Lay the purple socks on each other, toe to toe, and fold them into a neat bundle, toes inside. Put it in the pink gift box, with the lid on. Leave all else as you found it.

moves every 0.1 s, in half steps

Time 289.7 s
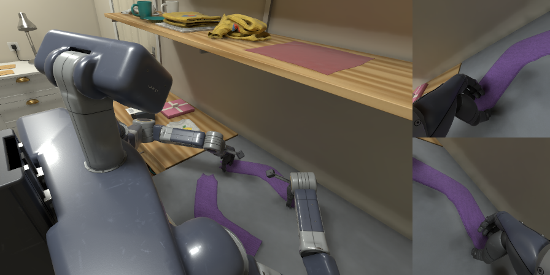C535 R590667396502600504551495586037t514517625i521570625m504569625r488569622l473571609e569632294 L531668441503600504449505414034t515481625i521432625m504432625r488431622l473429609e441623442

R505512505t501507499i500496500m500495500r500495500l500495500 L503508508t500494500i500505500m500505500r500505500l500505500
R505512505i500496500m500495500r500495500l500495500 L503508508t500493499i500505500m500505500r500505500l500505500
R505510505t500507500i500496500m500495500r500495500l500495500 L503508508t500492499i500505500m500505500r500505500l500505500
R503510506t500507500i500496500m500495500r500495500l500495500 L503508508i500505500m500505500r500505500l500505500
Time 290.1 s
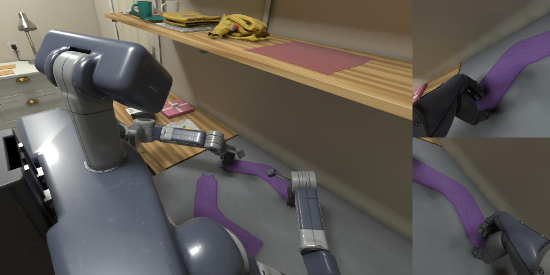C535 R591668397502600504551496586029t515519625i521565625m504563625r488563622l472565609e570632295 L532668442503600504449504414026t515479625i521438626m504438625r488437622l473436609e442623442

R503510506i500496500m500495500r500495500l500495500 L503508508t500492500i500506500m500505500r500505500l500505500
R503512506t500508499i500496500m500495500r500495500l500495500 L503506508i500506500m500505500r500505500l500505500
R503512506t500509499i500496500m500495500r500495500l500495500 L501508508t501492500i500506500m500505500r500505500l500505500
R503512506i500496501m500495500r500494500l500495500 L501508508t501490499i500506500m500505500r500505500l500505500
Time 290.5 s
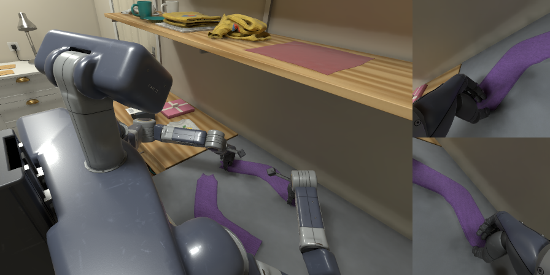C535 R591668398502600504551495586021t514522625i521560625m504557626r488557622l472559609e570632296 L532667443503600504449505414017t515476625i521444626m504444625r488443622l472442609e442623442

R505510507t501508500i500496500m500495500r500494500l500495500 L502508510t501490499i500506500m500505500r500505500l500505500
R505510507t501508500i500495500m500494500r500494500l500495500 L504508510t500489499i500507499m500505500r500505500l500505500
Rt501509500i500494500m500494500r500494500l500495500 L503508508t500490499i500507498m500505500r500506500l500505500
R503512504t501511499i500495500m500494500r500495500l500495500 L501508506t500490499m500505500r500506500l500505500
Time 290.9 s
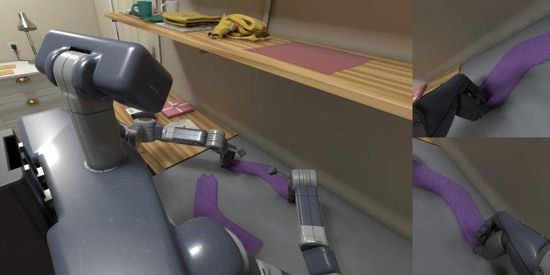C535 R592667399502600504551495586011t515525625i521554626m504550626r487549622l472553609e570631297 L533668445503600504449505414003t515469625i521452625m504449626r488450622l472448609e442623442

Rt500511499i500494499l501496500 Lt500490499m500505500
Rt500512499i500494499 Lt500491499
Rt500511499 Lt500490499
Rt500511499l500499500 L498508502t501487496i499503499m500503498
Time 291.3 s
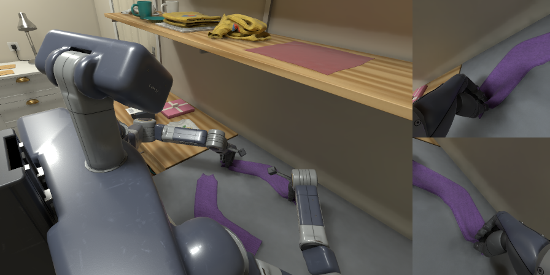C535 R592667400502600505551495586001t515532626i521549625m504548626r488547622l473549609e570631298 L533667445503600504449505414000t515466626i521452625m504452626r488453622l472451609e442623442

Rt500511499 Lt503471489i498512495m501508496
Rt501515496i499495498m500496498 Lt506457477i497521489m501512493
Rt503531487i498486494m501492496 Lt507455474i498524488m501513493
Rt506545476i497478489m501488493
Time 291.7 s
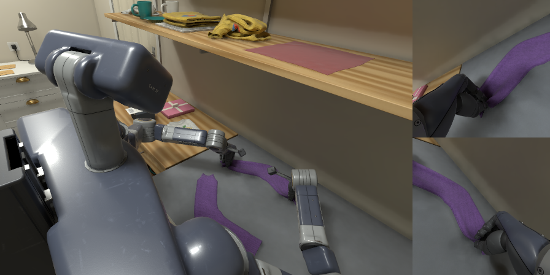C535 R592667399502600504551495586000t515534626i523548625m504548626r488547622l472549609e570631298 L533668445503600505449505414000t515461624i521451625m505453625r488453622l472451609e442623442

Rt507547473i496477487m502487492
Ri495479488
Ri496478488
Rt507547473i496477487
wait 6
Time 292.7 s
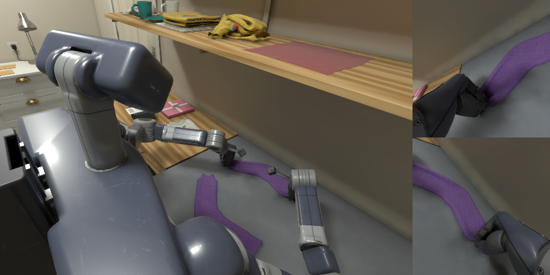C535 R592668400503600505551495586000t514535625i522548625m502548626r488547622l472549609e570631298 L533668445503600505449506414000t516460624i521451625m505454625r488453622l472451609e442623442

R500486498498500500500 L500488498
R500460500 L500468498498500502500
R498428502498500502500t508543475e518460511 L502444498e512468510
R494406499498500502500e521446517 L501428496498500500500e514460512
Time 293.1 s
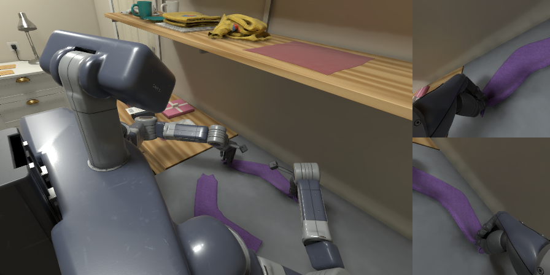C535 R592660400502600503551496586000t513540624i522548625m502548626r488547622l472549609e572627299 L534662445502600504449504414000t516459624i521451625m505454625r488453622l472451609e443620444

R491394497496500501500e519442519 L499418496498500500500e516458510
R487396494496502503500e516442522 L499416496496500503500e518458509
R473404486495504505500e513444516 L495416495496502503500e517458507
R457416473491504508500e512450510 L488418490495506505500t505460476e511458504
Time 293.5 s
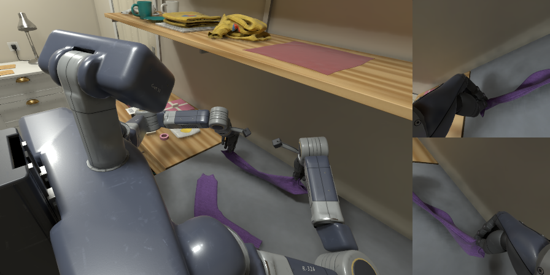C535 R589638399500600500552500585000t513541624i522548625m502548626r488547622l472549609e576615302 L533644445501600502449502414000t516459624i521451625m505454625r488453622l472451609e446611446

R439436459489508510500e509462503 L474424480493510507500e499460506
R425458449489510510500e506476497 L461434470491514510500e489466506
R418478445487512510500e503488495 L449452464490520512500e480478503
R416492443487512510500e501496496 L441468461488522514500e474484502
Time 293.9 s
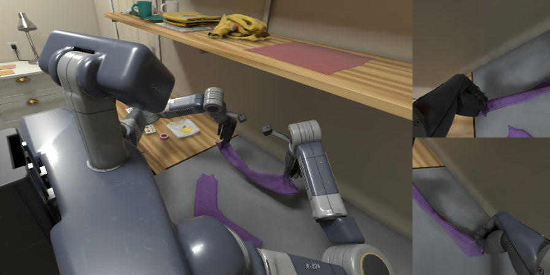C535 R574628388493599493557510581000t513541624i522548625m502548626r488547622l472549609e577609302 L525630439494600496440493420000t516459624i521451625m505454625r488453622l472451609e444603447

R415500441488512512500e501496496 L439482459488522514500e460472503
R415500441488512512500e506472487 L437492460488524514500e448460502
R415500441488512512500e509442478 L436498458488524514500e448460502
R413500441488512512500e508424476 L436498456488524514500e451466498
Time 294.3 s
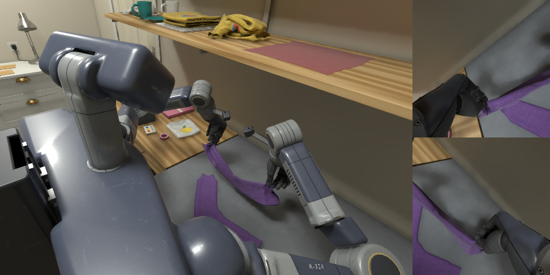C535 R555627376484598485563521575000t513541624i522548625m502548626r488547622l472549609e578602298 L512627430482598489429480433000t516459624i522451625m505454625r488453622l472451609e433596447

R413500441488512512500e502418477 L436498458488522514500t505460476i496525487e453472496
R415500441486512512500e497420482 L436500458488522514500e452468494
R415500441486512512500e492424487 L436500458488524514500e454470493
R413500441488512512500e491438495 L436498458490524514500m501512492e460482492
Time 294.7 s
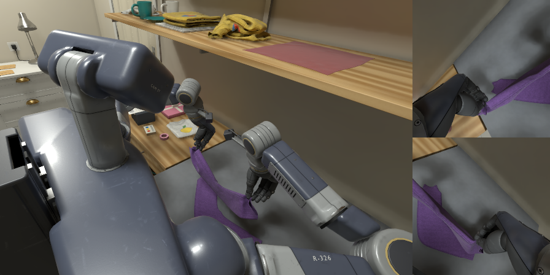C535 R536627363475594478567533566000t513543624i522548625m502548626r488547622l472549609e578585294 L497627420470594486421467448000t513456623i522451625m505452627r488453622l472451609e422589446

R413500441488512512500e493462507 L436498458490522514500m501514491e460476490
R415500441488512512500e495478519 L438500457488522514500e462480488
R420500444490512512500t507533479e494484523 L445500462490520514500e468486491
R427500451490510512500m504484491e494486525 L452498467492518511500t508463477e474490492
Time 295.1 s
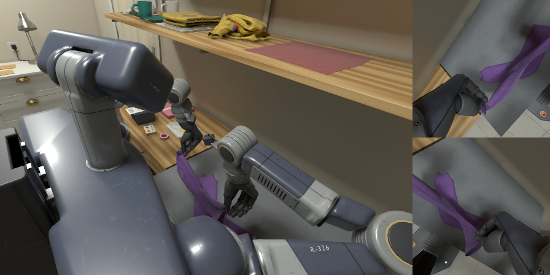C535 R518627350466590473570543557000t513550621i522546624m501551627r488547622l472549609e576578298 L484627412458590485418456465000t513455623i522451625m503451627r488453622l472451609e414585443

R443500461491508510500 L463498474493514507500e481496493
R459500472493506507500 L475500482495510505500
R477500483i496479488 L486500490
L495500495498502502500
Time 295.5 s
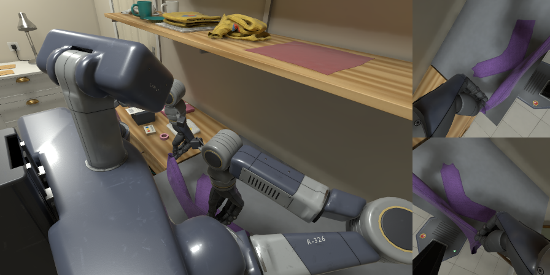C535 R509627344460587471570549551000t514550621i522546624m503552628r488547622l472549609e575575302 L478627408453587485417451473000t513455623i522451625m503451627r488453622l472451609e411585442

Rt507530480
hold
hold
hold
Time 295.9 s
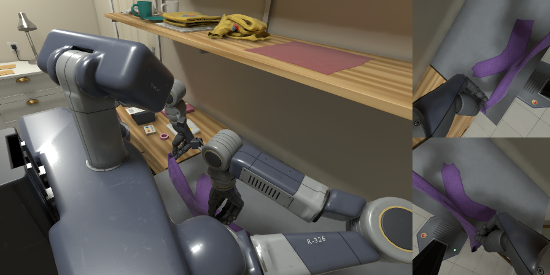C535 R509627344460587471570550552000t514551621i522546624m503552628r488547622l472549609e575575302 L478627408453587485417450473000t513455623i522451625m503451627r488453622l472451609e411585442

hold
hold
hold
hold
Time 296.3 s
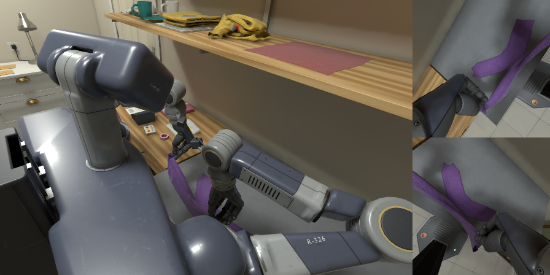C535 R509627344460587471570550552000t514551621i522546624m503552628r488547622l472549609e575575302 L478627408453587485417450473000t513455623i522451625m503451627r488453622l472451609e411585442

L500498498
hold
hold
hold
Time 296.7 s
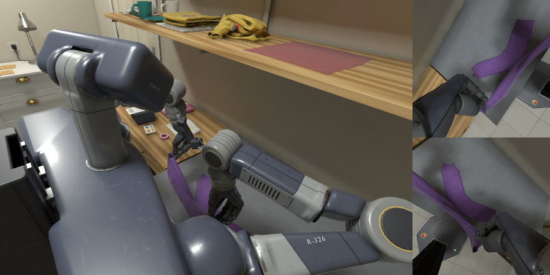C535 R509627344460587471570550552000t514551621i522546624m503552628r488547622l472549609e575575302 L478627408453587485417450473000t513455623i522451625m503451627r488453622l472451609e411585442

hold
hold
hold
hold
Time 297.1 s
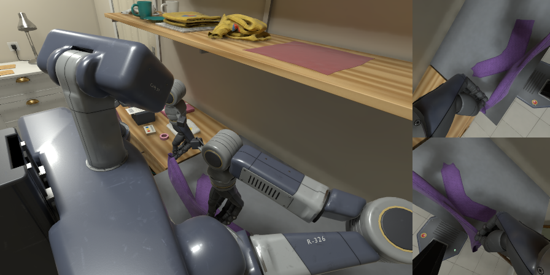C535 R509627344460587471570550552000t514551621i522546624m503552628r488547622l472549609e575575302 L478627408453587485417450473000t513455623i522451625m503451627r488453622l472451609e411585442

hold
hold
hold
hold
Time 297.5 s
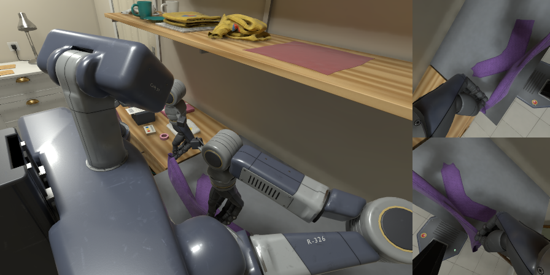C535 R509627344460587471570550552000t514551621i522546624m503552628r488547622l472549609e575575302 L478627408453587485417450473000t513455623i522451625m503451627r488453622l472451609e411585442

R512520502498506502500 L512520502500500502500
R525542506498510502500 L525542506499500504500
R538552508499514504500 L538552510
R546552511499516504500 L545552515499500504500
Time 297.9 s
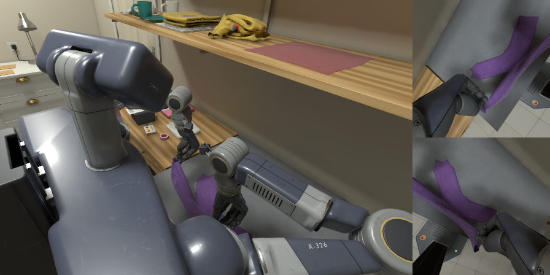C535 R514634346456585472572552546000t514551621i522546624m503552628r488547622l472549609e577581297 L482634409451586484419448474000t513455623i522451625m503450627r488453622l472451609e416588444

R551548512498516502500 L549546516
R555544511498516502500 L551542516500500502500e550512510
R555542511500516502500 L551544516500500502500e552512508
R555544513500514502500 L552544518500500502500e552516506
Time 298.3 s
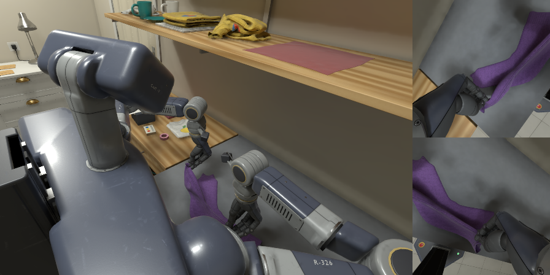C535 R525644349451584477575555536000t514551621i522546624m503552628r488547622l472549609e578589289 L494644413448584483420445474000t513450621i521456623m502449628r488453622l472451609e427592447

R551548512500512500500e500522476 L547548517t508469480e547522502
R546552511498512500500e501520480 L545552515500500500500e541524505
R542554509500510500500e500526486 L541554516500500500500
R540554510500510500500 L539554514500500500500
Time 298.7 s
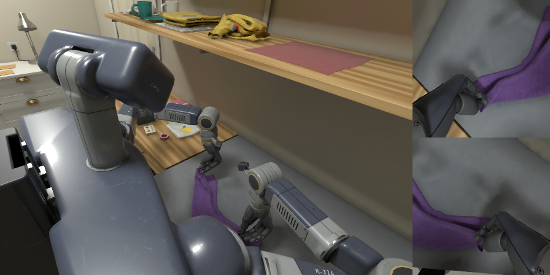C535 R536656352448583480577556530000t514550621i522546624m503552628r488547622l472549609e578595284 L504656417447583483421444474000t512450621i521457623m502449628r488453622l472451609e437596448

R536546508500508500500 L532546511500500500500
R529536505500506500500 L526536508500500500500
R514520502 L513518506
hold
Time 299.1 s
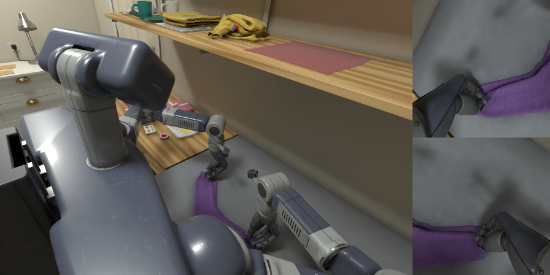C535 R542664353446582482578557526000t514550621i522546624m503552628r488547622l472549609e578600282 L510664419446582482422443475000t512450621i521457623m502449628r488453622l472451609e442601447

L498498498
hold
hold
R500500500
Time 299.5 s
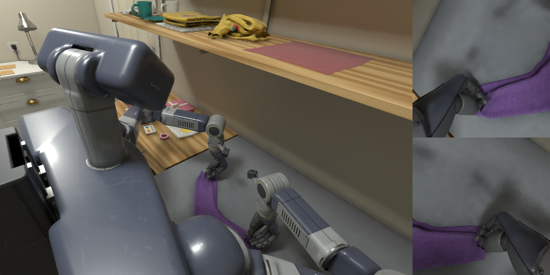C535 R542664353447583482579556526000t514550621i522546624m503552628r488547622l472549609e578599282 L510664419447583483421444475000t512450621i521457623m502449628r488453622l472451609e442601447

hold
hold
hold
R498498498505502491500 L500498498504500489500
R498498498507500479500t506522487i497487493m502488493r499505501l499505501 L500500500507500479500t507477486i498511494m502510493r499495501l499496501
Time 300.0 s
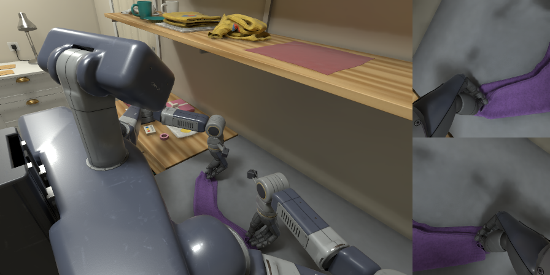C535 R542664353449584484580554526000t514551621i522546624m503552628r488547622l472549609e578599282 L510664419449584484420446474000t512450621i521457623m502449628r488453622l472451609e441601447

R498500498509500470500t503497499i500506500m500509499r499518502l497516502e503478520 L498502500510500472500t504503499i501491501m501492497r499482502l497484502
R498502500511500468500t502471504i501529503m500523498r499528501l499528501 L498502498511500468500t503530504i502470504m501475499r499473501l499472501
R500504500511500468500t501462504i499533501m500523498r500528500l501528499 L498504498511500466500t504534505i501465502m500475499r500474499
R502504500511500466500t503460504i500524502m501517498r501516498 L502504500511500466500t504538505m502481500r501484498e444518493
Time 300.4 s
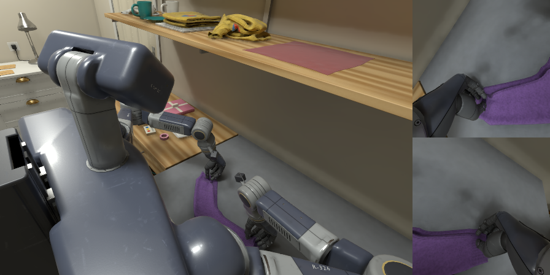C535 R543665354470595490590532530024t515530624i523568626m503571626r486573624l471574611e578595287 L511665420470595490410468471024t514470624i523434626m503428626r486428623l470426611e429605447

R508504501510500464500t500482500i498512499m501510499r501508498 L509504503511500466500t501518500i498486499m501491499r501491498l502491498
R513502504513500466500t500495500m500505500l501503499 L513502504511500466500t499507500
R519500505513500466500m500502500e497490543 L517500505511500466500r500498500
R523498506511500468500i500502500e498486539 L523496506511500468500
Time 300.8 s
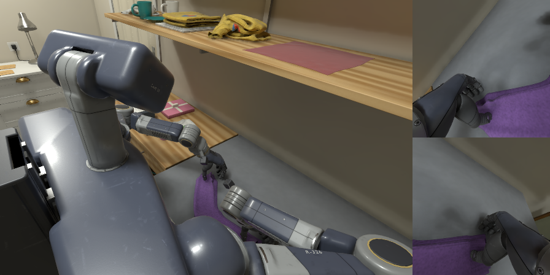C535 R547666355495600499595505531052t515513624i521579626m504581626r487581622l472583609e578593296 L515665421495600498405495469052t515487625i521420625m504420625r487419621l472418609e419611444

R530496509506500477500 L530496507508500476500
R536494510504500487500 L536496508504500485500
R538490510 L538490510
R534484509502500498500 L534482511502500498500
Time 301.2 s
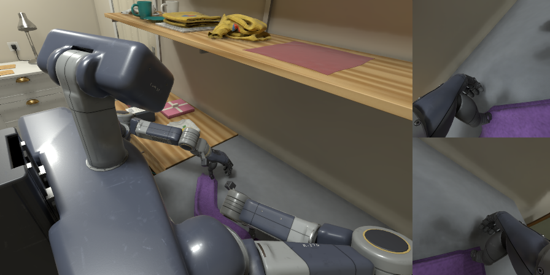C535 R555665358507600502595492531052t515513624i521580626m504580625r487581622l473583609e578591296 L523664424507600502405508469052t515487625i521420625m504419625r487419622l472417609e420616443

R521480505500492498500 L521478505502508500500e518476511
R508478501500482500500 L506476501500520500500
R500474498500472500500e496464452 L500472500500528500500
R497472496500466500500e491460447 L498470500500534500500
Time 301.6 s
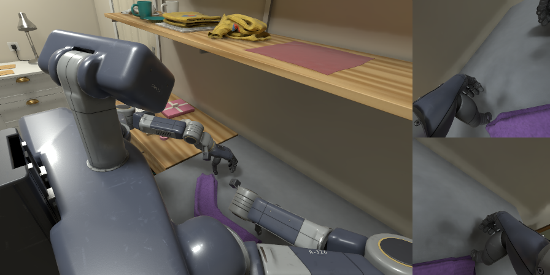C535 R558660359507600503590492543052t515513624i521580626m504580625r487581622l473583609e578585289 L525659425508600501402508482052t515487625i521420625m504419625r487419622l472417609e421609445

R497474496500464500500 L498472498500536500500
R497478496502464500500e489486431 L496476499500536498500
R497484494502464500500e488508425 L492484499500536500500
R495486493500464500500e486518427 L490488500500538500500
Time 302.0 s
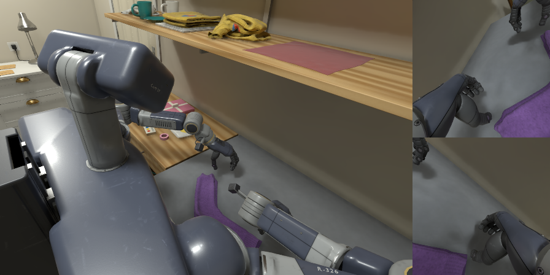C535 R557655358506600505575492565052t515513624i521580626m504580625r487581622l473583609e575582275 L525655425508600499401508509052t515487625i521420625m504419625r487419622l472417609e419605445

R493488493500464500500e483518434 L489490498500538500500
R491490493500462500500e480504438 L488492498500536500500
R491494493500462500500e477488449 L488494498500536500500
R490496491500464500500e478490455 L485496496500538500500
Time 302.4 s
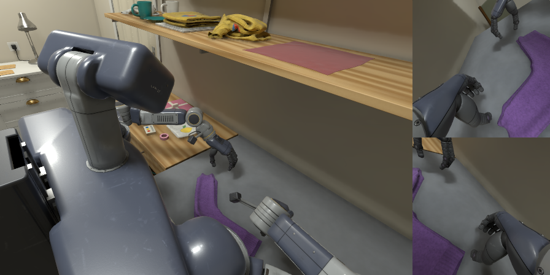C535 R556653357505600507554492584052t515513624i521580626m504580625r487581622l473583609e571582262 L522653424507600497407508535052t515487625i521420625m504419625r487419622l472417609e418608445

R490498491500464502500e479498457 L485498496500538500500
R489498492500464502500e480490465 L485500496500538500500
R488498490500464500500e481486471 L485500496500538500500
R488500490500464500500e482488479 L485502496500538500500
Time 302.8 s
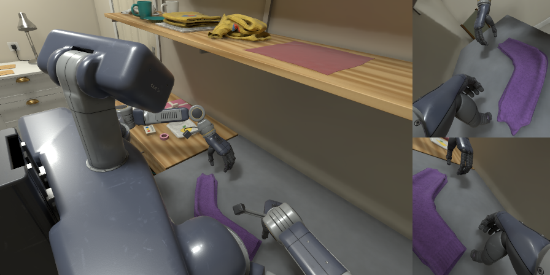C535 R554653355502600507529492595052t515513624i521580626m504580625r487581622l473583609e566580254 L519653424506600495421508560052t515487625i521420625m504419625r487419622l472417609e421611444

R488502490500464500500e487492480 L485502496502536500500
R488502490500462500500e489500484 L484502499502536500500
R490500489500462498500e493518483 L484502499500536500500
R488500490502464500500e494538479 L485502496500536500500
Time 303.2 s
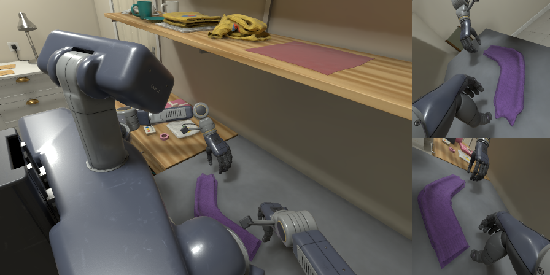C535 R551653353500600507502493600052t515513624i521580626m504580625r487581622l473583609e564581250 L516653423505600494440508580052t515487625i521420625m504419625r487419622l472417609e425612445

R486502490500464500500e499544482 L485500496500536500500
R486504490500462500500e501544494 L483502497500538500500
R487502492500462500500 L484502499500538502500
R489500492500462500500 L485502496500536502500
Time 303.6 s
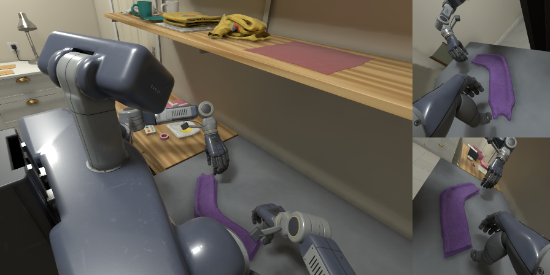C535 R549654352498600508475492597052t515513624i521580626m504580625r487581622l473583609e563590247 L513654423503600492465508593052t515487625i521420625m504419625r487419622l472417609e430612446

R486500490500462500500 L485502496500536500500e531490503
R486502490500462500500 L483502497500536500500
R486502490500464498500 L483500497502534500500
R486502490500464500500e511524518 L486502498500530500500
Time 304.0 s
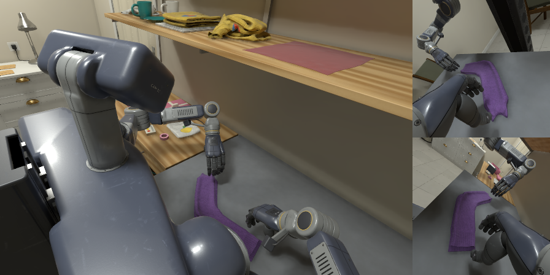C535 R546654350496600507450492586052t515513624i521580626m504580625r487581622l473583609e565598248 L510654422501600492491508599052t515487625i521420625m504419625r487419622l472417609e435611446

R486502490500464500500e511518520 L489502498500524500500
R489502492500464500500e514516522 L491502497500518502500
R489502492500466500500e514512524
R491500493500470500500e514510522 L498498498500502500500
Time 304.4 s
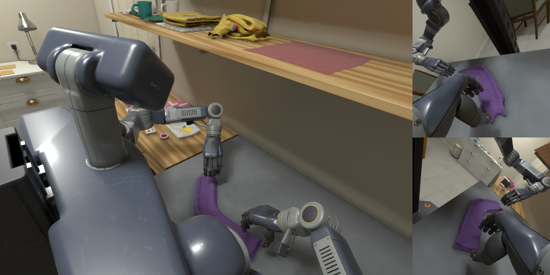C535 R544655348494600506428492569052t515513624i521580626m504580625r487581622l473583609e567602252 L508655422499600492505508600052t515487625i521420625m504419625r487419622l472417609e439610446

R491500493500476500500e511506520
R493500495500482500500e509506515
R495498497500490500500
hold
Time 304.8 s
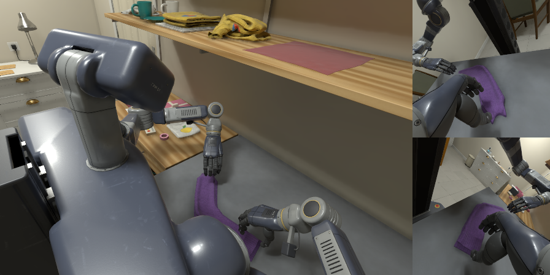C535 R543655347493600505419491559052t515513624i521580626m504580625r487581622l473583609e569603255 L508654422500600492505508600052t515487625i521420625m504419625r487419622l472417609e438610446

hold
hold
hold
R498518498 L498518500
R498536498 L498536500
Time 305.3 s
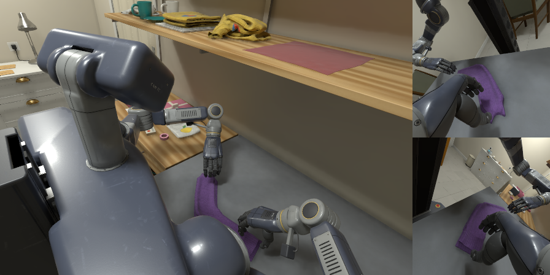C535 R542658347493600505419491559052t515513624i521580626m504580625r487581622l473583609e569604255 L508657422500600492505508600052t515487625i521420625m504419625r487419622l472417609e438611446

R500538500 L500538498
R500532500e501512504 L500532498
R498528498e501508504 L498528498
R498526498500500498500e501510504 L498526498
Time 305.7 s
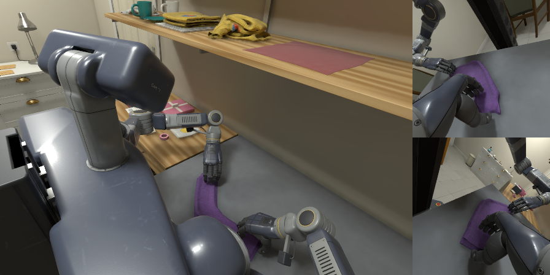C535 R542665347493600505419492559052t515513624i521580626m504580625r487581622l473583609e568607256 L508664422500600492505508600052t515487625i521420625m504419625r487419622l472417609e438615445

R498524500e501512504 L498524498
R498522498e501510504 L498522498
R500514498 L498514500
R500512498
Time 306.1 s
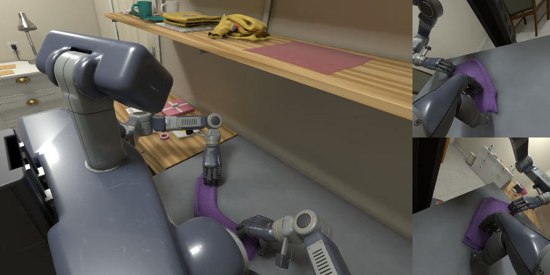C535 R542667347494600504419493559052t515513624i521580626m504580625r487581622l473583609e569608256 L508667422500600493505507600052t514487625i521420625m504419625r487419622l472417609e438617445

Lt501500500
hold
hold
R498510500t500504500i500496500m500496500r500496500l500495500 L499508496t501496500i500504500m500504500r500504500l500505500
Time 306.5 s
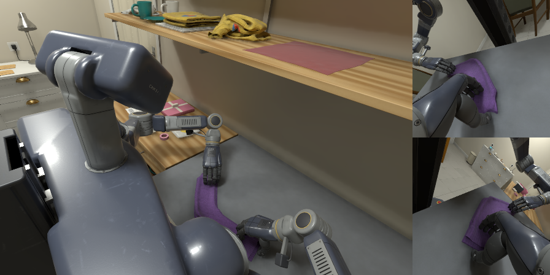C535 R542667347495600504419493559052t515513624i521580626m504580625r487581622l473583609e569608257 L508667422500600493505507600052t515487624i521420625m504419625r487419622l472417609e439617445

R496510503t500505500i500495500m500495500r500495500l500494500 L499508494t501495500i500505500m500505500r500505500l500506500e502500500
R494510503i500495500m500495500r500495500l500494500 L499508494r500505500l500506500
R492510503i500494500m500495500r500495500l500494500 L499508492t500495500i500505500m500505500r500505500l500506500
R492510503t500506500i500494500m500495500r500495500l500494500 L498508490i500505500m500505500r500505500l500506500
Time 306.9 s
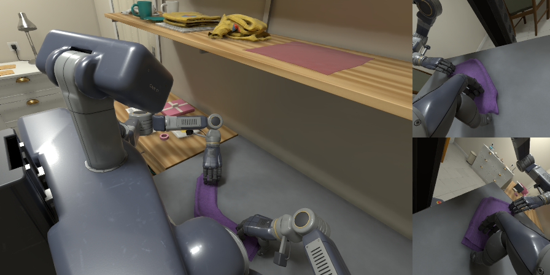C535 R542667347495600504419494559049t515510624i521575626m504575625r487574622l472575609e569608257 L508667421500600493505507600049t515489624i521425625m504425625r487426622l472426609e438616445

R492510503t500506500i500494500m500495500r500495500l500494500 L498508490i500505500m500505500r500505500l500506500
R492510503t500502500i500493500m500495500r500495500l500495500 L498508490t500498500i500505500m500505500r500505500l500505500
R492510503i500493500m500494500r500495500l500495500 L498508490i500505500m500505500r500505500l500505500
R492510503t500503500i500493499m500494500r500495500l500495500 L499508492i500505500m500505500r500505500l500505500
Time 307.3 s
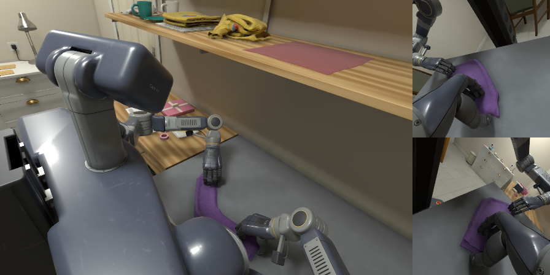C535 R541667348495600504419493559049t515505624i521569626m504570626r487568622l472568609e569608258 L508667420500600493505507600044t515490624i521431625m504431625r487432622l472432609e438617445

R492510503i500492499m500494500r500495500l500495500 L497508492i500505500m500505500r500505500l500505500
R492510503t500504500i500492499m500494499r500495500l500495500 L499508492i500506500m500505500r500505500l500505500
R494510503m500494500r500495500l500495500 L499508492i500506500m500505500r500505500l501505500
R494510503i500494500m500495500r500495500l500495500 L499508492i500506500m500505500r500505500l501505500
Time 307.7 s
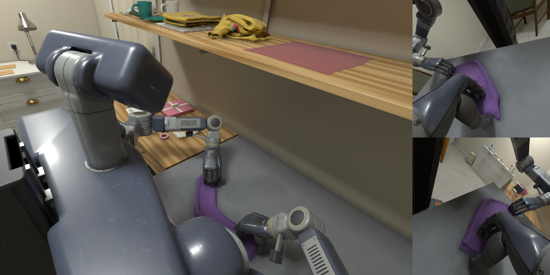C535 R539667349494600504419493559044t515504624i521563626m504564625r487562622l472562609e570608259 L508667418500600493505507600041t515492624i521437626m504437625r487438622l472438609e438617445

R494510503i500494500m500495500r500495500l500495500 L499508492i500507500m500505500r500505500l500505500
R494510503i500494500m500495500r500495500l500495500 L499508492i500507500m500505500r500506500l500505500
Ri500493499m500495500r500495500l500495500 L497508494i500507499m500505500r500506500l500505500
R496510501i500493499m500495500r500495500l501495500 L497508494i500508499m500505500r500506500l500505500
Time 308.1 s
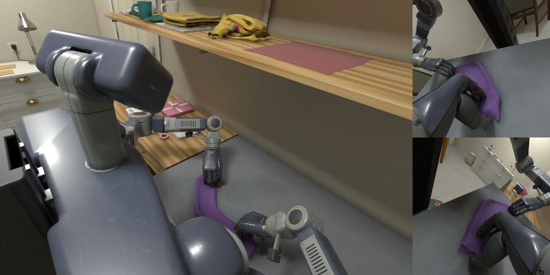C535 R538667350494600505419493559038t515505624i521557626m504559625r487556622l472556609e570609259 L508667417500600492505508600035t514492624i521443626m504442626r487445622l472445609e438617445

R494510501i500493500m500495500r500495500l501495500 L499508494i500508499m500506500r500506500l500505500
R494510503i500499500m500495500r500494500l500495500 L499508494i500507499m500506500r500506500l500505500
R496512501i500501499m500495500r500494500l500496500 L497508494i500508499m500506500r500506500l500504500
R496512501m500495500r500495500 L497508496m500506500
